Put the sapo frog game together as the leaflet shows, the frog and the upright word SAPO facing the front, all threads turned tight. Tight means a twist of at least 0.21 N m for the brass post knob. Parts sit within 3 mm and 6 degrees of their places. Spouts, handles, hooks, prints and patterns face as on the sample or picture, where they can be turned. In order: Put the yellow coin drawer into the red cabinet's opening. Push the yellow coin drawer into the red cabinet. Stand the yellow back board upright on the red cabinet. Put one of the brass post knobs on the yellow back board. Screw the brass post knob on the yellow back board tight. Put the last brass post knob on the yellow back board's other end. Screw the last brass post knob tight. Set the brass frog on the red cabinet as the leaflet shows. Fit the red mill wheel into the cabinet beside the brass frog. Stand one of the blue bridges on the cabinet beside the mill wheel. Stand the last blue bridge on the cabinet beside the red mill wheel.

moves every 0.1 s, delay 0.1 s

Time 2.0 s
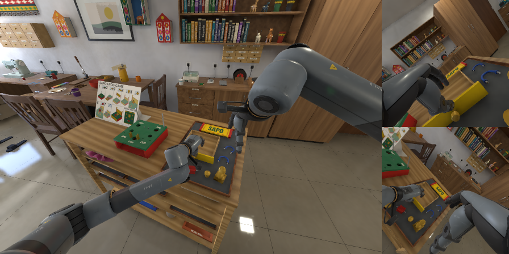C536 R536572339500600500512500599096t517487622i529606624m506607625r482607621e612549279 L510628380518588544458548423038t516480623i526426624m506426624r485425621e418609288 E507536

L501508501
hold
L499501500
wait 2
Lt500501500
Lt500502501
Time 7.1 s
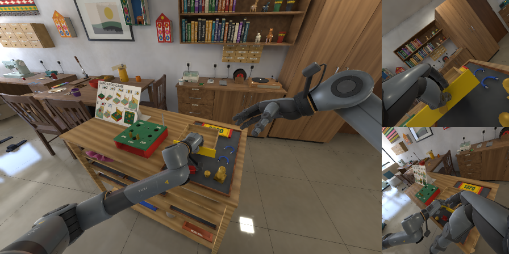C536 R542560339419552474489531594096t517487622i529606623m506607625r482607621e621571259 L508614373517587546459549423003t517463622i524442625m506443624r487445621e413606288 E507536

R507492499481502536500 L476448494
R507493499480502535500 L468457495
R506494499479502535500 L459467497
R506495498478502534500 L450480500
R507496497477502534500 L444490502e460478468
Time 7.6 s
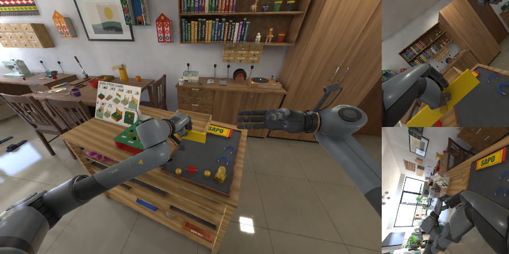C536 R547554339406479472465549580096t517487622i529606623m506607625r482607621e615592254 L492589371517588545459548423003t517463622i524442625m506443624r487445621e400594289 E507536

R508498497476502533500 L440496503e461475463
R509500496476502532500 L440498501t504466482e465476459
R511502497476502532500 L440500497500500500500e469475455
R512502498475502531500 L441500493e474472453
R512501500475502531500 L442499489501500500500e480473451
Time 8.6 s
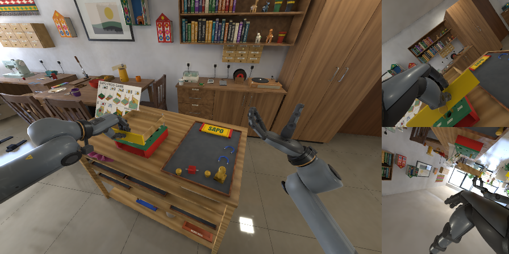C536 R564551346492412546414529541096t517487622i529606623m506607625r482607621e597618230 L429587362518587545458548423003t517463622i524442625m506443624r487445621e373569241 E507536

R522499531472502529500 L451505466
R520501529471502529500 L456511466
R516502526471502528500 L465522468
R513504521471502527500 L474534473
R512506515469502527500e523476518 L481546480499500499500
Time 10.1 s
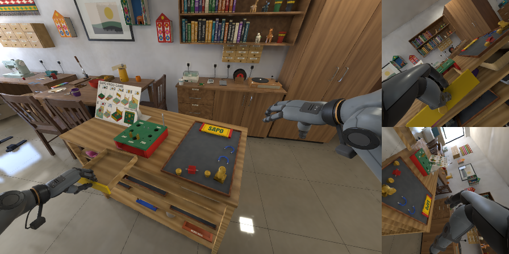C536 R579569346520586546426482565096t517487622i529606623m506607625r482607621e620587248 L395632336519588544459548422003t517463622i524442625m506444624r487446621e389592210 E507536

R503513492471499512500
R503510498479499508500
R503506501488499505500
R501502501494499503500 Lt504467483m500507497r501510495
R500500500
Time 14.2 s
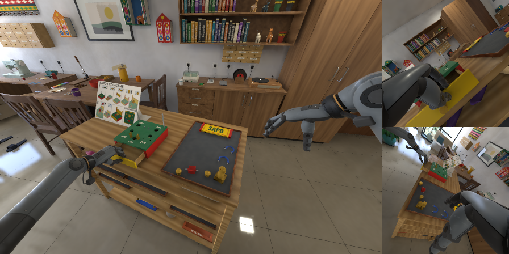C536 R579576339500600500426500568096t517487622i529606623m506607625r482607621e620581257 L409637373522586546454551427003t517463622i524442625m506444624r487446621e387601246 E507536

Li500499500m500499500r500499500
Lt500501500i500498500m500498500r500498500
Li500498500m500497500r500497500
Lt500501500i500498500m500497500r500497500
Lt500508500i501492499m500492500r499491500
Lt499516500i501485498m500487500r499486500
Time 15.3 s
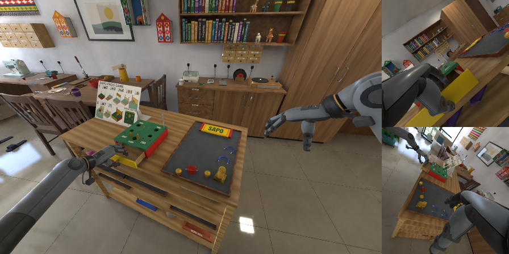C536 R579576339500600500426500568096t517487622i529606623m506607625r482607621e620581257 L409637373523586546453551428042t517482624i526424625m506424624r485424621e387601246 E507536

Lt500499500
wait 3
L500499500501499500500
L500498500503498498500
L500496500505496496500
L501494501508495494500
L501492503511493493500
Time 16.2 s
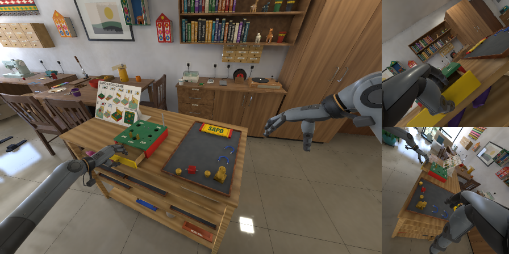C536 R579576339500600500426500568096t517487622i529606623m506607625r482607621e620581257 L409635374524582552458557429041t517482624i526424625m506424624r485424621e388602244 E507536

L502493506510493493500
L505495510508494494500
L506496514506496496500e507508508
L507498518
L509500521
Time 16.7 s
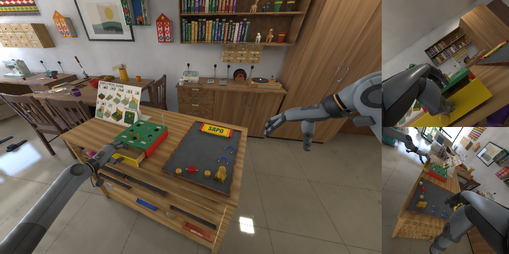C536 R579576339500600500426500568096t517487622i529606623m506607625r482607621e620581257 L412632379526571566472571435044t517485624i526424625m506424624r485424621e394609243 E507536

L510500521
L509500520t500497499
L508500518t500496499
L507500515
L505500512t501496500
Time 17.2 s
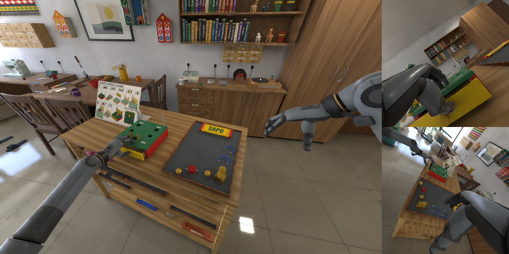C536 R579576339500600500426500568096t517487622i529606623m506607625r482607621e620581257 L416632390526571566472571435043t516484623i526424625m506424624r485424621e395610253 E507536

L504500510
L503500507
L502500505
L502500504
hold
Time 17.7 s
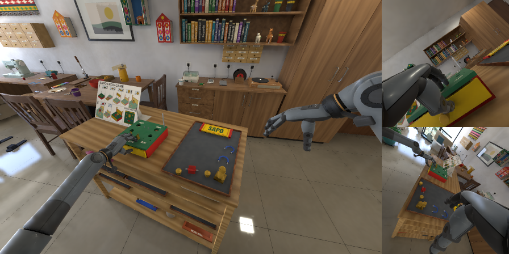C536 R579576339500600500426500568096t517487622i529606623m506607625r482607621e620581257 L418632394526571566472571435042t517483623i526424625m506424624r485424621e397610258 E507536

hold
hold
L500497499
L499493496
L497487492
L495481489t500499500
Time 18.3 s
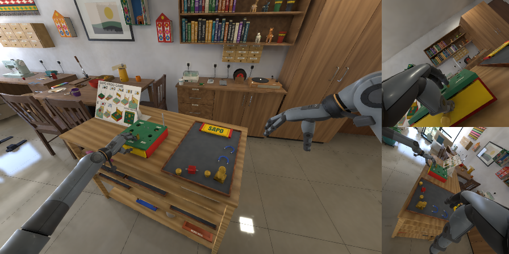C536 R579576339500600500426500568096t517487622i529606623m506607625r482607621e620581257 L417629392526571566472571435040t517481623i526424625m506424624r485424621e395609256 E507536

L495477489t500501500
L496476491t500502500
L498479495
L499485498
L500492500
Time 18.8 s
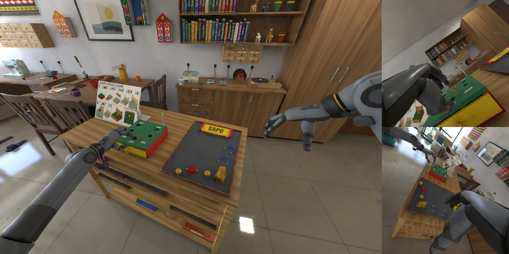C536 R579576339500600500426500568096t517487622i529606623m506607625r482607621e620581257 L416618389526571566472571435041t517482623i526424625m506424624r485424621e392606253 E507536

L500498500
hold
hold
B500500502
B500500508
B500500518
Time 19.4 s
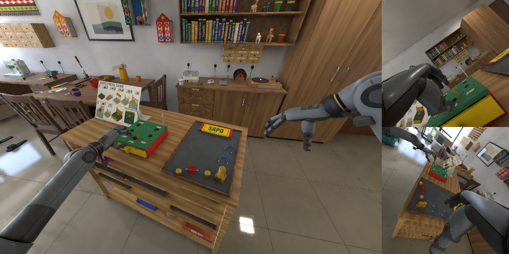C536 R579576339500600500426500568096t517487622i529606623m506607625r482607621e620581257 L416617388526571566472571435041t517482623i526424625m506424624r485424621e392606253 E507536

B500500528
L498500499 B500500537
R498500500 B500500544
B500500552
R499500500 L499500500 B500500558
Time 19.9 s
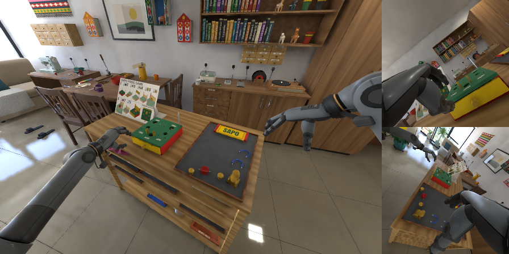C536 R579576339500600500426500568096t517487622i529606623m506607625r482607621e620581254 L415617388526571566472571435041t517482623i526424625m506424624r485424621e392606255 E507536

B500500563
B500500569
R499499500 L499499499 B500500575
B500500578
B500500581
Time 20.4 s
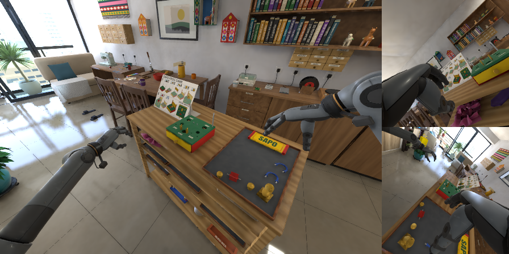C536 R578576339500600500426500568096t517487622i529606623m506607625r482607621e621581253 L415617388526571566472571435041t517482623i526424625m506424624r485424621e392606256 E507536

B500500581
R500500500 B500500581
B500500580
B500500578
L500500500500499500500 B500500576
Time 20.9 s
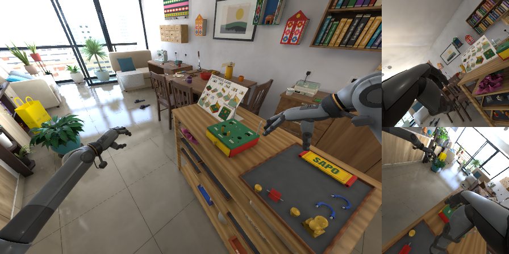C536 R578576339500600500426500568096t517487622i529606623m506607625r482607621e620580257 L415617388526571566472571435041t517482623i526424625m506424624r485424621e391606252 E507536

B500500572
B500500566
B500500561
B500500554
R501500499 L501500500 B500500547
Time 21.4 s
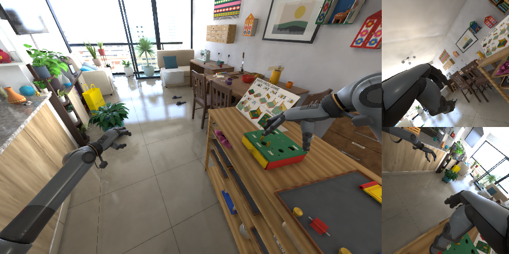C536 R578576339500600500426500568096t517487622i529606623m506607625r482607621e621580255 L415617388526571566472571435041t517482623i526424625m506424624r485424621e392606254 E507536

L501500500 B500500538
L502499500 B500500529
R502500499 B500500521
L501500500500501500500 B500500512
L501500501
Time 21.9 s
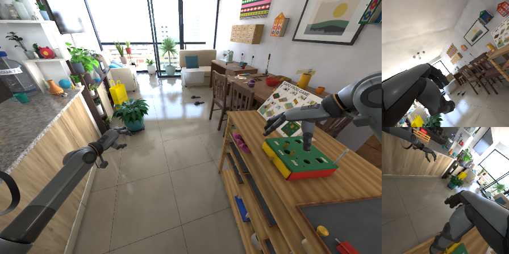C536 R579576339500600500426500568096t517487622i529606623m506607625r482607621e620581257 L416617388526570566472571435041t517482623i526424625m506424624r485424621e392606252 E507536

B505500500
R501500500 B512500499
B519500500
B526500500
B533500500
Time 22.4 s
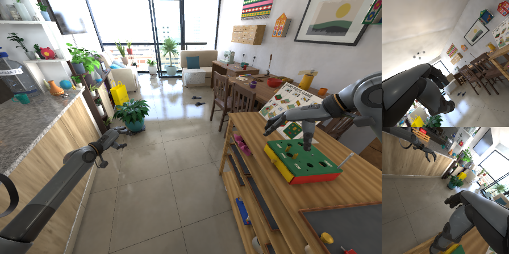C536 R579576339500600500426500568096t517487622i529606623m506607625r482607621e620581256 L416617389526570566472571435041t517482623i526424625m506424624r485424621e391606252 E507536

L500501501 B540500500
B545500500
B551500500
B556500500
B560500500
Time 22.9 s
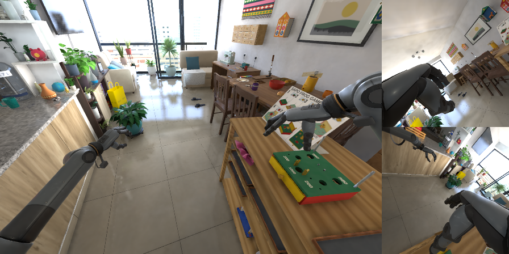C536 R579576339500600500426500568096t517487622i529606623m506607625r482607621e619581254 L416617389526570566472571435041t517482623i526424625m506424624r485424621e391606250 E507536

B563500499
B567500499
B569500500
B570500500
B571500500
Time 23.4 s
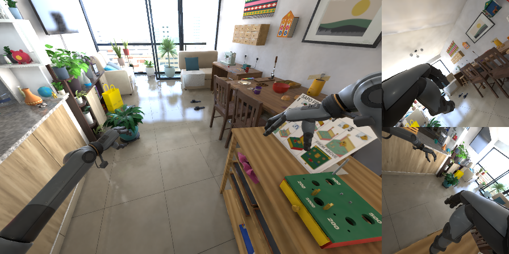C536 R579576339500600500426500568096t517487622i529606623m506607625r482607621e619581253 L416617389526570566472571435041t517482623i526424625m506424624r485424621e391606249 E507536

B570500500
B569500500
B568500500
B566500500
B563500500
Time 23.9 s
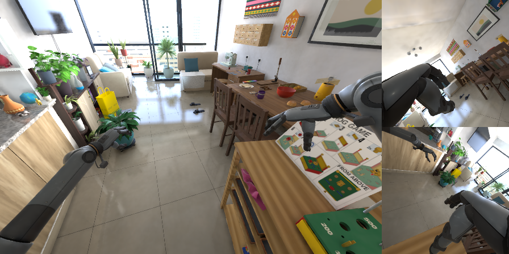C536 R579576339500600500426500568096t517487622i529606623m506607625r482607621e619581253 L416617388526571566472571435041t517482623i526424625m506424624r485424621e391606249 E507536

B559500499
B555500499
B549500500
B543500500
B538500500
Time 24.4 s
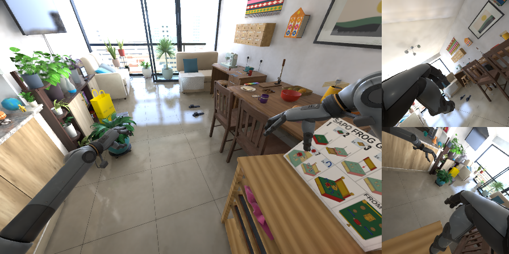C536 R579576339500600500426500568096t517487622i529606623m506607625r482607621e619580254 L416617388526571566472571435041t517482623i526424625m506424624r485424621e391606250 E507536

B531500500
B525500500
B518500500
B510500500
B503500499
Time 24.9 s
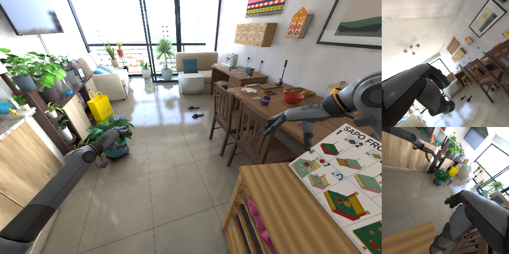C536 R579576339500600500426500568096t517487622i529606623m506607625r482607621e620580256 L416617388526571566472571435041t517482623i526424625m506424624r485424621e391606251 E507536

B500500494
B500500486
B500500476
R502501501 L502500502 B500500466
L503500501 B500500458
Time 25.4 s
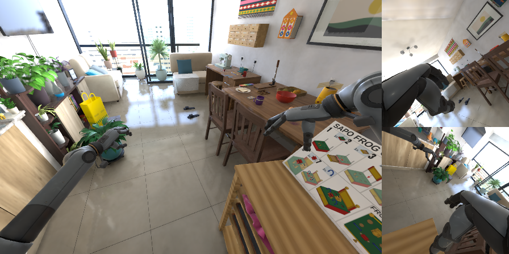C536 R579576339500600500426500568096t517487622i529606623m506607625r482607621e620581258 L416617388526570566472571435041t517482623i526424625m506424624r485424621e391606251 E507536

B500500451
B500500445
R501500499500501500500 B500500439
L501500501 B500500433
B500500428
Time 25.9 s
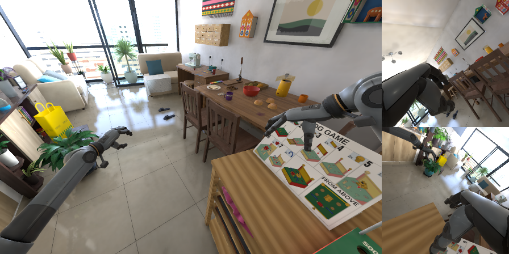C536 R579576339500600500427500568096t517487622i529606623m506607625r482607621e620581256 L416617389526570566472571435041t517482623i526424625m506424624r485424621e392606253 E507536

R501500499 B500500425
B500500422
B500500420
B500500419
B500500420
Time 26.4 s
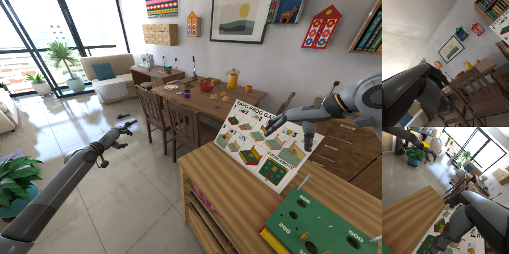C536 R579576339500600500427500568096t517487622i529606623m506607625r482607621e619581260 L416617389526571566472571435041t517482623i526424625m506424624r485424621e391606250 E507536

B500500420
B500500422
B500500425
B500500430
B500500434
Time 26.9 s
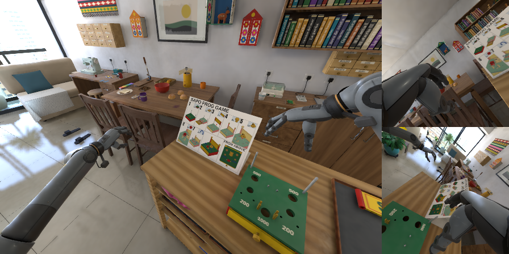C536 R579576339500600500427500568096t517487622i529606623m506607625r482607621e619581260 L416617389526571566472571435041t517482623i526424625m506424624r485424621e391606250 E507536

R499499500 B500500440
L499500499 B500500448
B500500455
R499500500 B500500462
B500500471
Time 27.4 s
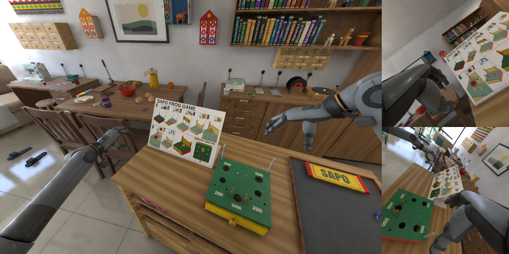C536 R579576339500600500427500568096t517487622i529606623m506607625r482607621e619581258 L416617389526571566472571435041t517482623i526424625m506424624r485424621e391606251 E507536

L499500500 B500500479
L498500500 B500500488
R498500501 L498500499
hold
hold
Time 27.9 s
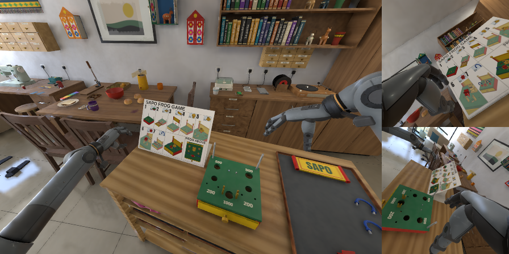C536 R579576339500600500427500568096t517487622i529606623m506607625r482607621e620581257 L416617388526571566472571435041t517482623i526424625m506424624r485424621e392606253 E507536

hold
hold
R506504501500502500500t500501500i500499500m500499500r500499500
R514508503500505500500t500504501i500498501r500497500
R525515506500510501500t500518504i499490503m500494501
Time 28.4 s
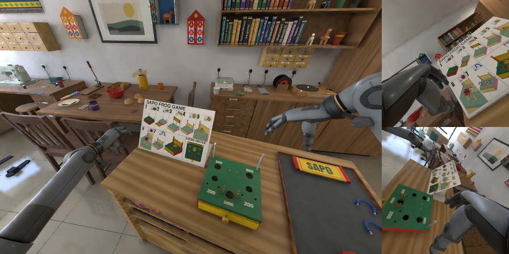C536 R581577340500600500429500570096t517488622i529605624m506607625r482606621e620581256 L416617388526570566472571435041t517482623i526424625m506424624r485424621e392606253 E507536

R535521509500514501500t500501501i500498501m500497500r500498500
R544527511500517501500
R551531512500520501500
R553533512500521501500
R553532512500521501500
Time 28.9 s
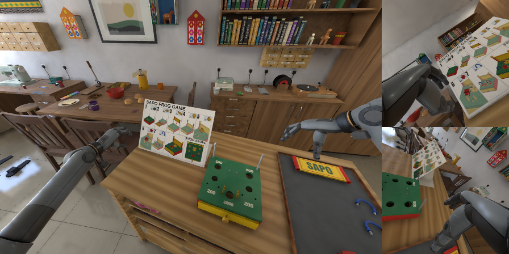C536 R603591345497600499454499589096t517490623i529602625m506603625r482603621e621585248 L416617388526570566472571435041t517482623i526424625m506424624r485424621e391606253 E507536

R552532512500520501500
R552533513500520501500
R552533513501521501500
R553532513501521501500
R553532513501521501500
